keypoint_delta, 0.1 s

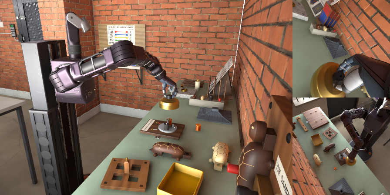R 127 352 1029, 0 100 -5, 99 0 10, 22, tips 13 22 104, 20 57 105, 6 57 105, -9 35 47, -18 35 43. Base. Camera 506, 0 33 94, 100 -1 0

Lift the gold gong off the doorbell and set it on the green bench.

R514507548513500510484500507t502516495i498491497m500492497r500500500l500500500 B500500500
